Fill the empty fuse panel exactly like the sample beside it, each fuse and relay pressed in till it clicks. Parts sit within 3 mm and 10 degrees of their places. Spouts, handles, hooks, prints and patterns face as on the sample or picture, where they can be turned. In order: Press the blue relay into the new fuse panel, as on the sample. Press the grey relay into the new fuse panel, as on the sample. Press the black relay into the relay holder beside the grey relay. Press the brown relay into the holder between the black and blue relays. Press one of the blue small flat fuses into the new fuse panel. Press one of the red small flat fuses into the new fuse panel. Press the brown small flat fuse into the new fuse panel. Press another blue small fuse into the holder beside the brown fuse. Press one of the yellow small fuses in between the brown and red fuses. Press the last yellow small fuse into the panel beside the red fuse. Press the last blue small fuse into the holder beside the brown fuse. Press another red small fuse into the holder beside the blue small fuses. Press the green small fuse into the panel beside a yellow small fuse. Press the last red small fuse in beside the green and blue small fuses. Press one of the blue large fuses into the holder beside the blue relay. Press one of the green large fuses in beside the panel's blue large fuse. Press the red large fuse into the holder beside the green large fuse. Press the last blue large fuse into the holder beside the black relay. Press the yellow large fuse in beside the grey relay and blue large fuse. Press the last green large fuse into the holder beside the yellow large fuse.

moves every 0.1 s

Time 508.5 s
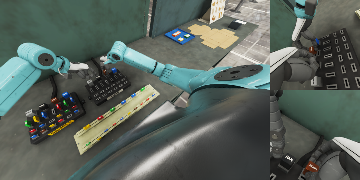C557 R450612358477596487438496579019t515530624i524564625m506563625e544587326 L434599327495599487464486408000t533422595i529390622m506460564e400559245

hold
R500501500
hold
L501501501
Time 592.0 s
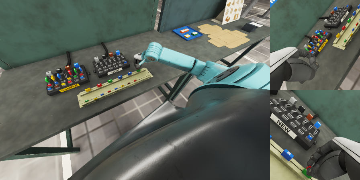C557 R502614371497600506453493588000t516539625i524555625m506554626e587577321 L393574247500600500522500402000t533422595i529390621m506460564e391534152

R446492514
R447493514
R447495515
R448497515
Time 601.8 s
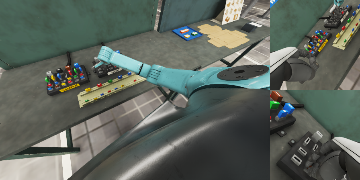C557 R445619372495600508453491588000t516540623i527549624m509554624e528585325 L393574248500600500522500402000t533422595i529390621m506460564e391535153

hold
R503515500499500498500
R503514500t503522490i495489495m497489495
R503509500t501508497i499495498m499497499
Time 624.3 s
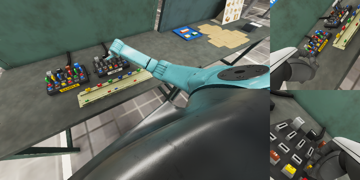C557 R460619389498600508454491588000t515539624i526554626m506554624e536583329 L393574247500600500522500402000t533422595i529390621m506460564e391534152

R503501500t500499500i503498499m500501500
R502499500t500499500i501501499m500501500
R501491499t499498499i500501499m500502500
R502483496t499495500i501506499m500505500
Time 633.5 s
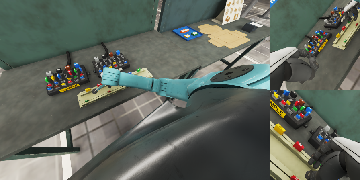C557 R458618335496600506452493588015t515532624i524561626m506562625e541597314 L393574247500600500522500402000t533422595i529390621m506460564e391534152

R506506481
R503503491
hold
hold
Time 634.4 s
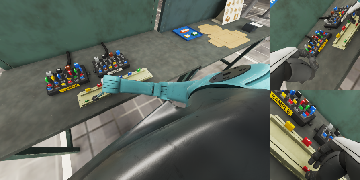C557 R459622327497600506452493588015t515532624i524561626m506562625e541599312 L393574247500600500522500402000t533422595i529390621m506460564e391534152

R497509499t500503500i500496500m500498500
R499507499t500505500i500494500m500495500
R500505500i500494500
Rt500505500i500494500m500495500
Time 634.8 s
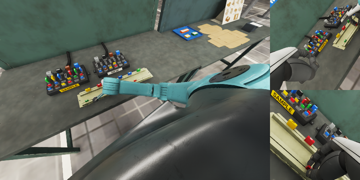C557 R458624327497600506452493588006t515536624i524556626m506558625e541600311 L393574247500600500522500402000t533422595i529390621m506460564e391534152

R500501500t500504500i500494500m500495500
Rt500505500i500498499m500495500
Rt500502500i499496499m500499500
Rt501507497i499494497m500498498
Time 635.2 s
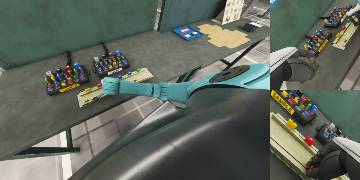C557 R458624327496600506452493588002t515536625i524552626m506555626e541600311 L393574247500600500522500402000t533422595i529390621m506460564e391534152

R500500500t501513495i498494497m500497497
R499493501t502516494i498493497m500495497
R497485504m500496498
R491480517
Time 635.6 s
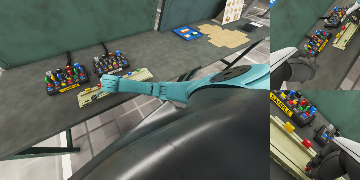C557 R457620329497600506452493588000t514537625i524550625m507554625e540599312 L393574247500600500522500402000t533422595i529390621m506460564e391534152

R484480531i499496498
R479481541e480481519
R476483544
R476487546
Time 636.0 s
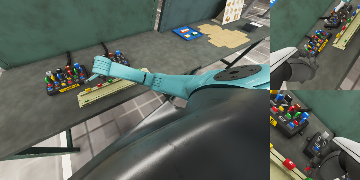C557 R448613346497600506452494588000t514537625i524550625m507555625e531592318 L393574247500600500522500402000t533422595i529390621m506460564e391534152

R476490547
R475492547
R476496547
R478503542
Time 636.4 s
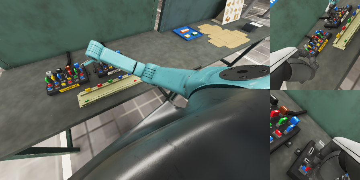C557 R437610366497600505452494588000t514537625i524550625m507555625e521582323 L393574247500600500522500402000t533422595i529390621m506460564e391534152

R482509535
R489514521t505515495m499494498
R496516509
R499511502
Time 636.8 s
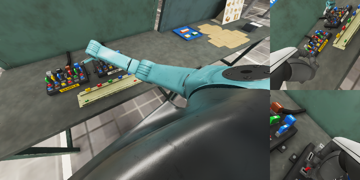C557 R433616374497600506452494588000t514537625i524550625m506554625e514578323 L393574247500600500522500402000t533422595i529390621m506460564e391534152

hold
R500501500501500500500
R500500500
R500498500
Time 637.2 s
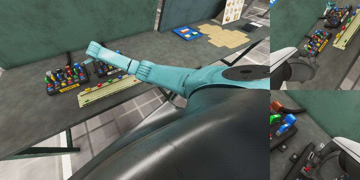C557 R433616374497600506452493588000t514537625i524550625m506554625e514578323 L393574247500600500522500402000t533422595i529390621m506460564e391534152

R501491498
R503484494500501500500
R510484481500502500500e513505503
R518488467500502499500
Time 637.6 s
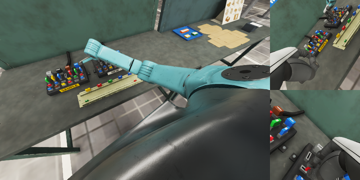C557 R436610368497600507454492588000t514537625i524550625m506554625e517579324 L393574247500600500522500402000t533422595i529390621m506460564e391535152

R523494458499503499500
R524500454499503499500
R524505452499503499500t505516495i499498499m499494497
R525508452499503498500
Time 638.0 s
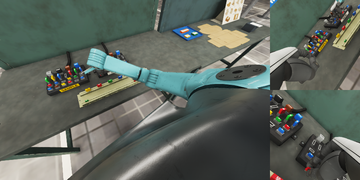C557 R447610349498600507458493590000t514537625i524550626m506554625e526588320 L393574247500600500522500402000t533422595i529390621m506460564e391534152

R525511453499503498500e517519487
R524514455499503499500e516518486
R520516460499503499500e514516485
R516517467499503499500
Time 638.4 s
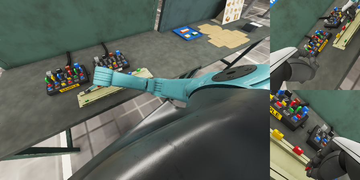C557 R456616331499600506461494592000t514537625i523550626m506554625e533596314 L393574247500600500522500402000t533422595i529390621m506460564e391535152

R510517480t505514496m500496498
R504515492t505512496i500499499
R501509499499500499500
hold
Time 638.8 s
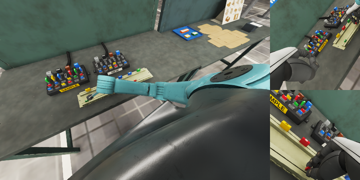C557 R458621328500600505462495592001t515537625i524551626m506554625e536599311 L393574247500600500522500402000t533422595i529390621m506460564e391534152

hold
hold
R501501500500499501500
R501503499501497503500
R501503499
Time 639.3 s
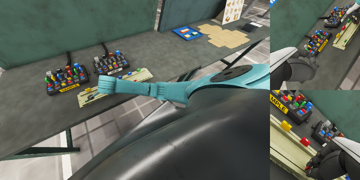C557 R458621327498600506460494592001t515537625i524551626m506554625e538599311 L393574247500600500522500402000t533422595i529390621m506460564e391534152

R501503500
R500503500
hold
hold
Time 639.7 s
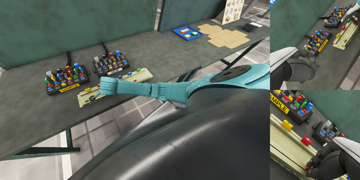C557 R458622327498600506460494591001t515537625i524551626m506554625e539600311 L393574247500600500522500402000t533422595i529390621m506460564e391534152

hold
R500501500
hold
R500502501
hold
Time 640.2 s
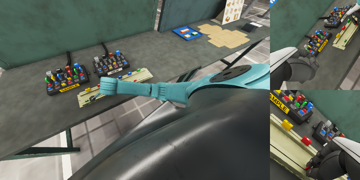C557 R458623328497600506460494591001t515537625i524551626m506554625e539600311 L393574247500600500522500402000t533422595i529390621m506460564e391534152

R500502500
Rt504514495i499498499
hold
Rt504515494i499497498m500495497
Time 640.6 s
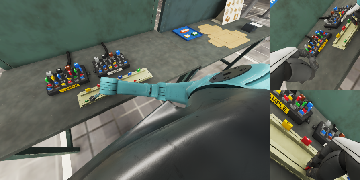C557 R458623328497600506460493591000t515537624i524551626m506554625e539600310 L393574247500600500522500402000t533422595i529390621m506460564e391534152

R500502500
Rt504516495
Rt503512496i500499499m500496498
Rt501504499i500499500m500498500
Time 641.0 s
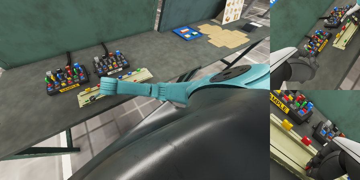C557 R458623328497600506460494591000t515537624i524551626m506555625e539600310 L393574247500600500522500402000t533422595i529390621m506460564e391534152

Rt500499500i500501500m500501500
Rt500499500i499501500
Rt500498500i500502501m500502500
Rt500499499i501506501m500503500
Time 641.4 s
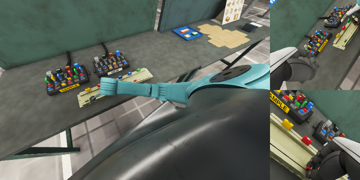C557 R458623328498600506460494591006t515534625i524553626m507556625e539600310 L393574247500600500522500402000t533422595i529390621m506460564e391534152

Rt500496499i500508500m500506500
Ri500512500m500504500
Rt501498500i500506499
Rm500501500
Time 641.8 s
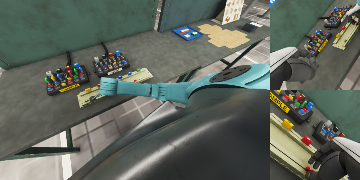C557 R458623328498600506460494591015t515531624i524562626m507561625e539600310 L393574247500600500522500402000t533422595i529390621m506460564e391534152

hold
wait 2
R500497500m500500501
R501494500
R504493501500495500500
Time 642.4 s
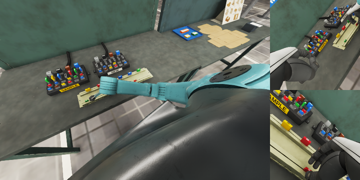C557 R459622328498600506459494591015t515531624i524562626m507561626e539600311 L393574247500600500522500402000t533422595i529390621m506460564e391534152

R508493502500492500500
R507496502501494500500
R502499501
hold
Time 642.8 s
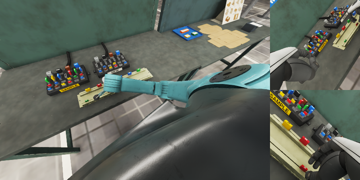C557 R461620328497600507453493588015t515531624i524562626m507561626e542599313 L393574247500600500522500402000t533422595i529390621m506460564e391534152

hold
R497502499499499501500
R494505498499498501500
R495508498
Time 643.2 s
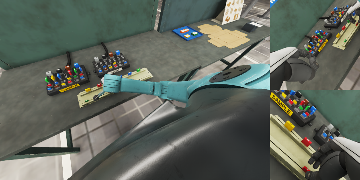C557 R459622328496600506451493587015t515531624i524562626m507561626e542599312 L393574247500600500522500402000t533422595i529390621m506460564e391534152

R497508498t500501501i500497500m500496500
R499507499t500504501i500495500m500494500
R500505500i500494500m500494500
Rt500506500i500494500m500494500
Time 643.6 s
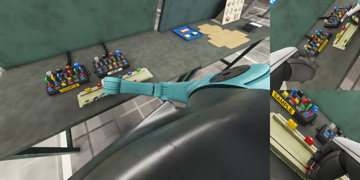C557 R458624327496600506451493587006t515535625i524557626m507555626e542600311 L393574247500600500522500402000t533422595i529390621m506460564e391534152

Rt500506500i500494500m500494500
R500500500t500506499i500495499m500496499
Rt500506498i499497499
Rt501511496i498496498m499495497
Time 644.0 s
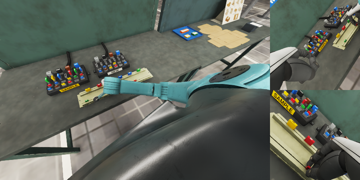C557 R458624327496600506451493587002t515537625i524554626m507553626e542600311 L393574247500600500522500402000t533422595i529390621m506460564e391534152

R500499500t501515494i498494497m499493496
R499492501
R497485505t501513495
R490480518e487489513
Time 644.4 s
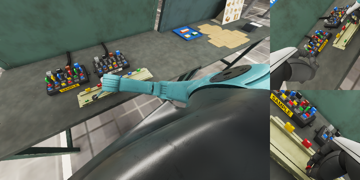C557 R457620329496600506451493587001t515538624i524554625m507553626e541599312 L393574247500600500522500402000t533422595i529390621m506460564e391534152

R483480531e482484518
R478481540
R476484544500501500500
R476486546
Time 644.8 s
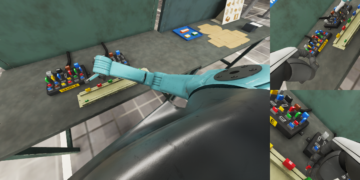C557 R448612346497600505452494587001t515537624i524553625m507553626e532591319 L393574247500600500522500402000t533422595i529390621m506460564e391534152

R475489547
R475492548
R475496547
R478503542502500500500
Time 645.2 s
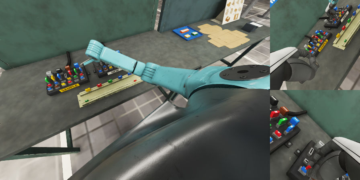C557 R437610367497600505452494588001t515537624i524553625m507553626e521582323 L393574247500600500522500402000t533422595i529390621m506460564e391534152

R482510535
R489514522501501501500
R495515509
R499510502
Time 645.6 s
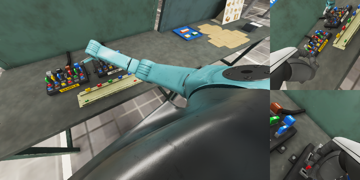C557 R433615374497600506453493588001t515537624i524553625m507553626e514577323 L393574247500600500522500402000t533422595i529390621m506460564e391534152

hold
hold
R500501500
hold
R500502500501500498500
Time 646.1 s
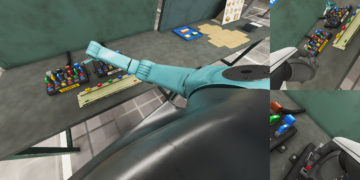C557 R433616374496600506453493588001t515537624i524553625m507553626e514578323 L393574247500600500522500402000t533422595i529390621m506460564e391534152

R500504501501500497500
R500504501500500497500
R500504500
R500505499
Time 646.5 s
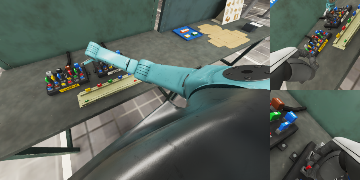C557 R433617375500600507453494588001t515538624i524553625m507553626e513577323 L393574247500600500522500402000t533422595i529390621m506460564e391534152

R501506500
R501505500
hold
hold
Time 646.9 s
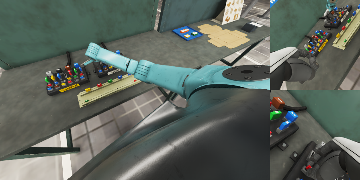C557 R433618375500600507453494588000t515538624i524553625m507553625e513577323 L393574247500600500522500402000t533422595i529390621m506460564e391534152

R501508500t502521492i498491496m499490494
R502512499t504531485i497486494m498485491
R503515499t504532485m498485491
R503516500i496486494
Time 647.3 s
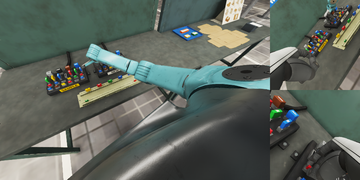C557 R433619375499600508452493588000t516538624i525553625m507552625e513578322 L393574247500600500522500402000t533422595i529390621m506460564e391534152

R503515499t504532484
R503515499499500499500i495486493
hold
hold
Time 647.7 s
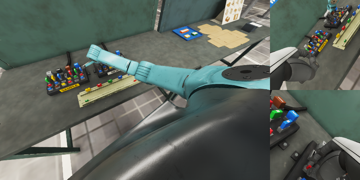C557 R433619375498600508452492587000t515539624i523553625m506552624e513578322 L393574247500600500522500402000t533422595i529390621m506460564e391535152

R503509500t503524489i498488495m499489494e503500502
R503505500t501508497i500496498m500496498
R503502500t500499500i501500500m501500500
R503499500t500499500i500501500m501501500
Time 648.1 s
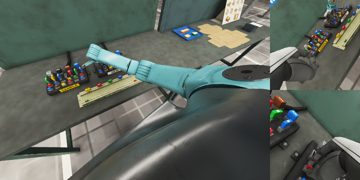C557 R433619374499600507452493587002t515538624i523555625m506554625e514578323 L393574247500600500522500402000t533422595i529390621m506460564e391534152

R503492499t500498500i499501500m500501500
R502485497t500497500i499501499m499501499
R499482484t500495500i500504499m499505499
R497485470m500506500
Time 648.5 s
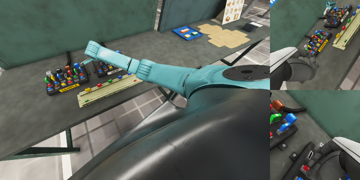C557 R434614372499600507452493588007t515535624i523557625m506557625e515578323 L393574247500600500522500402000t533422595i529390621m506460564e391534152

R496493458i501504501
R495499452500500501500
R495504449499500501500
R495506449
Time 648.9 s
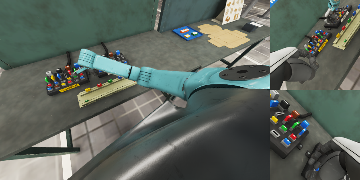C557 R432613352498600507452493588014t515532624i524561626m506561625e516584318 L393574247500600500522500402000t533422595i529390621m506460564e391534152

R495508449e497513484
R495509450e496512484
R495509450499500501500e495512481
R496509451
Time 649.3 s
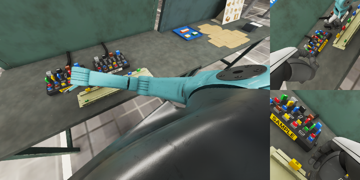C557 R430616330497600507452493588014t515532624i524561626m506561625e514590311 L393574247500600500522500402000t533422595i529390621m506460564e391534152

R496509455
R496509461
R497507471500500500500e495502492
R498505481e497497501
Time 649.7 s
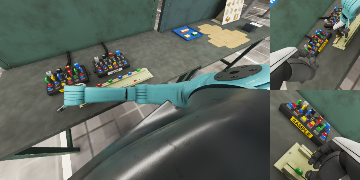C557 R429619314497600506452493588014t515532624i524561626m506561625e511593304 L393574247500600500522500402000t533422595i529390621m506460564e391534152

R499502492e498497503
R500501498e500499502
hold
hold
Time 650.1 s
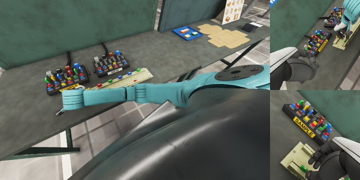C557 R428620311497600506453493588014t515532624i524561626m506561625e511592304 L393574247500600500522500402000t533422595i529390621m506460564e391534152

R497502499
R495505498499499500500e498497503
R495508498e499496505
R498509499t500501501i500496500m500498501e500497504
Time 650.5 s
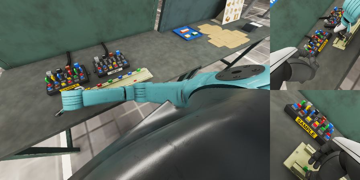C557 R427622310497600506452494587014t515532624i524561626m506561625e510591305 L393574247500600500522500402000t533422595i529390621m506460564e391534152

R499507499t500504501i500494500m500496501
R500504500i500494500m500495500
R500502500t500506500i500494500m500494500
Rt500506499i500494499m500494499
